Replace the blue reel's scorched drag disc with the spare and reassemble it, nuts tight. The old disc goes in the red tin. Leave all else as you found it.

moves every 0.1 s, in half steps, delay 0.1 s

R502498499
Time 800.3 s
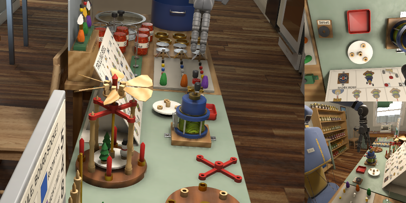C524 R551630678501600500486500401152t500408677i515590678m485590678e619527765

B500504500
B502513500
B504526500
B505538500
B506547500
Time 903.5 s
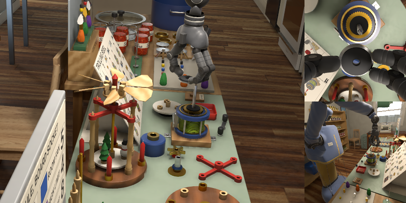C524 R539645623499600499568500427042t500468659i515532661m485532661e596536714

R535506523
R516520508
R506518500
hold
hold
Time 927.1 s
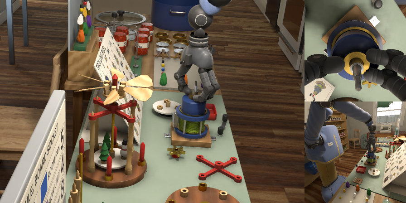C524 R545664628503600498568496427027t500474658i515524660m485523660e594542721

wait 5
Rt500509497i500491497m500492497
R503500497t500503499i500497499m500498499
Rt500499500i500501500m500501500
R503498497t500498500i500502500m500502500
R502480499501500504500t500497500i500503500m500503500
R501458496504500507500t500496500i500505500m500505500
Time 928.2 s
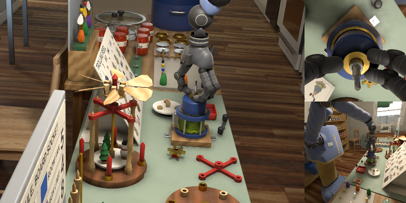C524 R545663628503600498568497427031t500472658i515526660m485525660e594542721

R496452483503504505500t500490504i500512504m500513504
R489466464502506500500t500492503
R476494440502510500500e480504439
R467520419500512500500e465520421
R465540412500514500500
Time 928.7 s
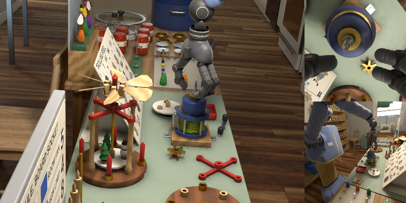C524 R541657619500600500564500423052t500462661i515537664m485537664e594538713

R466552417500516500500t500500501
R469564426500516502500
R472574433500514502500
R479580445500514502500t500499501e462562447
R484584457500514502500e465562460
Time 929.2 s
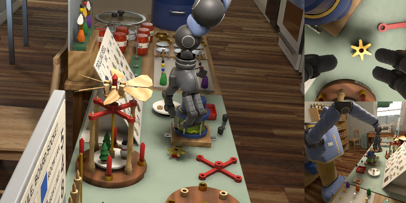C524 R532674598501600501553500415053t500462662i515538664m485538664e582551692

R492570475e472552480
R499552489e481538495
R502526499e489520501
R502506500e495508503
Re497506503
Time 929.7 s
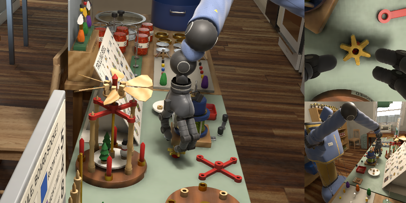C524 R530688594500600501548500413054t500461663i515538664m485538664e576562685

hold
R502500499500502500500
R500512498
R500526498500504500500
R500534498
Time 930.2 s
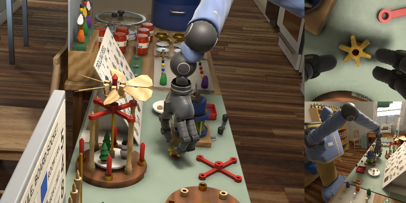C524 R530690594500600500547500412054t500461663i515538664m485538664e576563685

R500534498
R502526499e494516500
R502518499e496512499
R502508499e496510499
Re496508499
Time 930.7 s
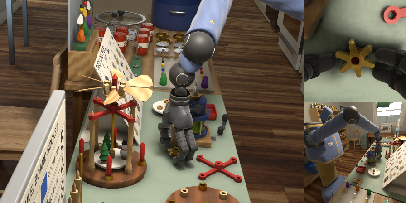C524 R530698594500600500546500411054t500461663i515538664m485538664e574568685

hold
hold
Rt500502497i500496496m500495496
Rt500505496i500495496
Rt500504496i500495497m500495497
Ri500496499m500496499
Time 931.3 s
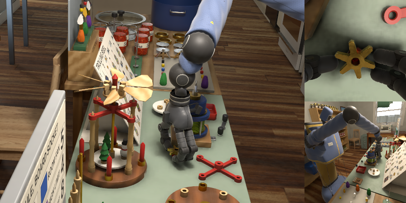C524 R530698594500600500546500411046t500465660i515534661m485533661e573568685

Ri500494499m500494499
Rt500501501m500495500
Rt500502501i500495500m500495500
Rt500505500i500495500m500495500
Rt500506500i500495500m500495500
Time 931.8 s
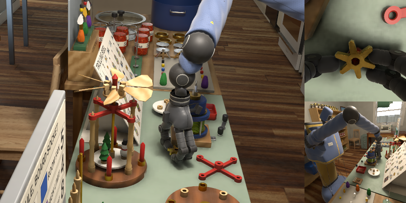C524 R530698594500600500546500411037t500467659i515527660m485526660e573568685

Ri500495500m500495500
Rt500499500i500499500m500495500
Rm500495500
Rt500499499i500500499m500495500
Rm500495500
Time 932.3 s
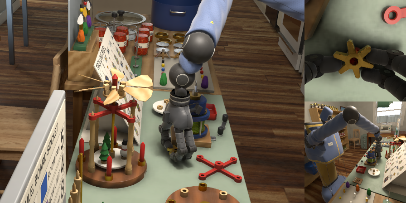C524 R530698594500600500546500411030t500469659i515524660m485519660e573568685

Rm500495500
Rt500505499i500498499m500499499
Rt500510497i500495498m500497497
Rt500514495i500492497m500494496
R500496498i500491496m500491495
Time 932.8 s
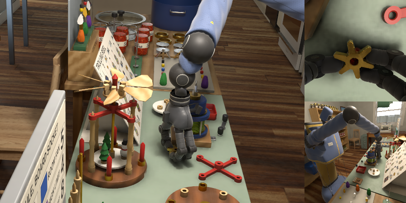C524 R530698594500600500546500411026t500472658i515524660m485517660e573568685

R500484498t500511496i500490497m500490496
R502468500m500489495
R503442503
R505420503t500511495e522454510
R507404512e529442518
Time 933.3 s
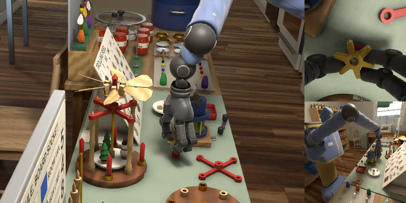C524 R530689595500600500546500411024t500473659i515522660m485517660e575564686

R512400524500500500500e532442529
R518400536e535442540
R522404545
R525410556
R527414563
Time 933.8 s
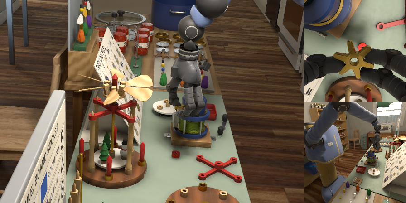C524 R534663604499600499546500411024t500473658i515522660m485517660e585548696

R530422568e544454563
R533434572e544458563
R532452570502498499500
R527472563
R519502540
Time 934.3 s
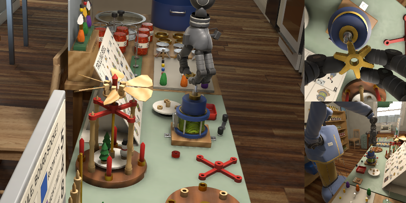C524 R542646623499600499547500412024t500473658i515522660m485517660e597536715

R510520517
R503518503
R502506499
hold
hold
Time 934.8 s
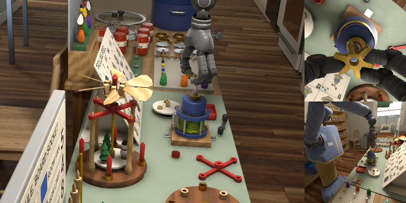C524 R544649627500600500547500412024t500473658i515522660m485517660e598537720

hold
hold
Rm500491496
R503500495
R503504495
R503508495
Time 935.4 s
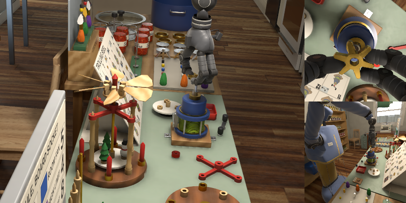C524 R544649627500600500547500412024t500473658i515522660m485517660e597537720

R501508496
R500508498
R502508499
R502508499
R500508498
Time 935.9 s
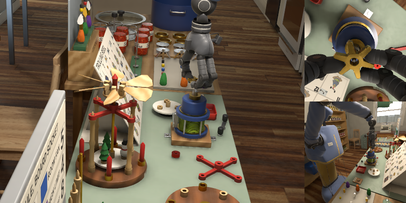C524 R544652627500600500547500412024t500473658i515522660m485517660e596538720

R501510496
R501510496
R502508499
R502508499
R502510499
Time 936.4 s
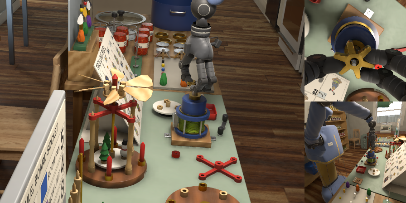C524 R544655627500600500547500412024t500473658i515522660m485517660e595540720

R501510496
R501508496
R502506499
R502504499
hold
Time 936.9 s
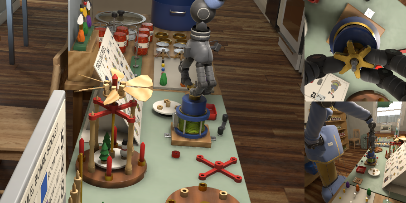C524 R544658627500600500547500412024t500473659i515522660m485517660e594542720

hold
Rt500506498i500496499m500495498
Rt500499500i500499500m500499500
R500498502t500498500i500501500m500501500
R497498505t500498500i500503500m500503500
R497500503t500497500i500504500m500504500
R500500500t500493500i500507500m500512500
R501498496t500490505i500517508m500522506
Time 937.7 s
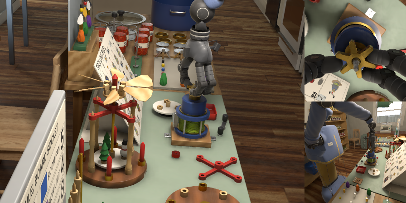C524 R544658627500600500547500412031t500470659i515526660m485521661e593542721

R504498493t500487513i500524517m500523514
R504496491t500491512i500516514m500514512
R504494491t500496507i500503505m500504506
R504492491i500496500
R506490493t500499501i500496499
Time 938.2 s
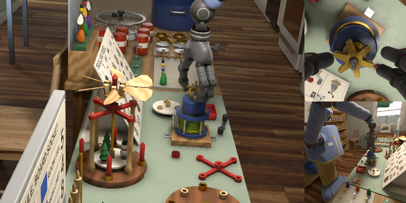C524 R544658626500600500547500412069t500456672i515548675m485545674e593542720

R506490493t500500499
R504490493t500499500
R504490491
R504490491
R504492493
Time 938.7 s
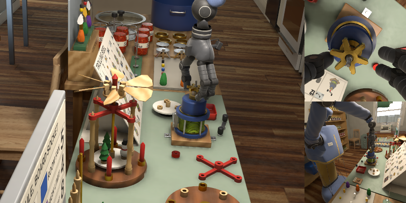C524 R545656625500600500547500412067t500455673i515545674m485544674e594541719

R503494495
R503496497
hold
hold
R525498506
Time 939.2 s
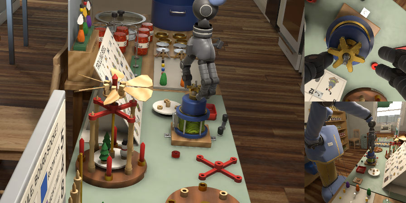C524 R545655624500600500547500412068t500454673i515545674m485544674e594541719

R547498512
R557498502e511496523
R553498485e505496503
R543498461e496498483
R528498447t500502499e488502466
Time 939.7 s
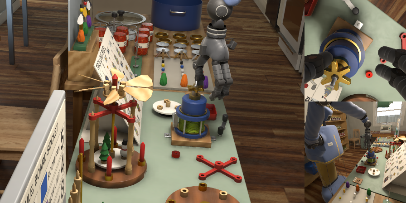C524 R557655624499600500547500412069t500453673i515545674m485544674e596539722

R506500444e484504459
R485500447e482506456
R465498458e483508461
R456498472t500501500e485510469
R450500493e489510485
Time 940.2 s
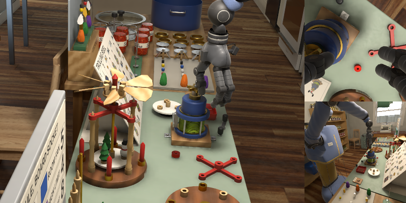C524 R554655611500600500547500412065t500457672i515545674m485544674e593539710

R449500512t500498501e494508500
R459498531e499506518
R474498545t500496501e504504534
R495498552e509502546
R514498551t500496500e511502552
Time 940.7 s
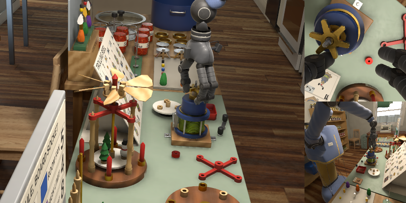C524 R543655618500600500547500412066t500456673i515545674m485544674e592541711

R533498541e514500549
R547498526e514498541
R554498506e510498525
R555498487e504498509
R545500468t500502500e495500488
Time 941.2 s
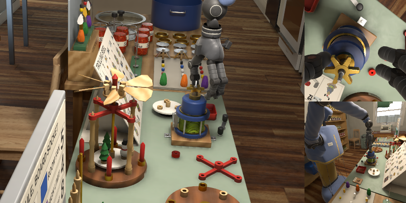C524 R553655625499600500547500412070t500452673i515545674m485544674e596540722

R532500455e489500472
R514500446t500503500e486502459
R494498443t500504500e483506454
R471498451e482510456
R456500464t500503500e484510465
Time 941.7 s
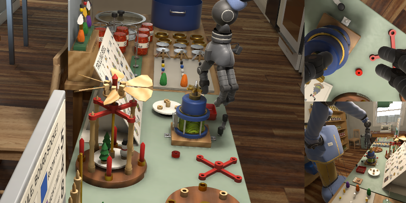C524 R557655613500600500547501412068t500454673i515545674m485544674e594539714

R450500485e488510481
R449498506t500499500e493508496
R454496525t500498500e497506514
R467498539t500497500e501506527
R487500550t500496500e508504541
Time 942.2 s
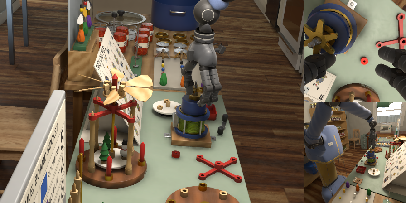C524 R544655614500600500547500412064t500458673i515545674m485544674e592540709

R507500553e512502551
R527498546t500497500e514500551
R543498534e513498545
R552498513t500498501e510498532
R555498495e507498514
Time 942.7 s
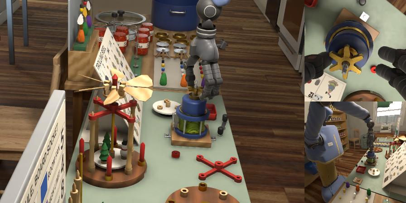C524 R549656626500600500547500412069t500453673i515545674m485544674e595540721

R548498475e500498494
R538498458t500502500e491500477
R520498445t500503500e487502464
R502500443t500504499e484504457
R480500448t500505499e482508456
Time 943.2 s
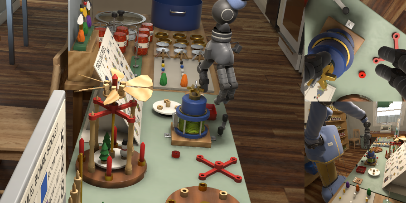C524 R559656617500600500547501412071t500451674i515545674m485544674e595539717

R461500459t500504499e481510460
R450500479e486510474
R447498499e490508489
R454498519t500499500e496508507
R464498534t500498501e500506523
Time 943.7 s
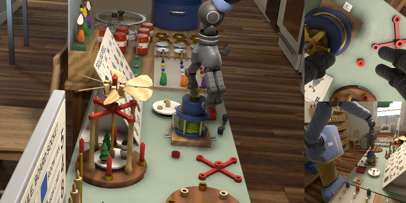C524 R547656611500600500547500412064t500458672i515545674m485544674e592540708

R479498548t500497501e505504538
R495498550t500495501e509502546
R504498532
Rt500497500
R503498497t500498500
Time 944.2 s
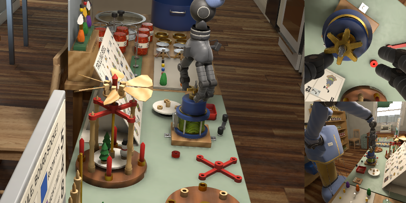C524 R543656622500600500547500412067t500454673i515545674m485544674e593540715

R503500497
hold
hold
hold
R504498499
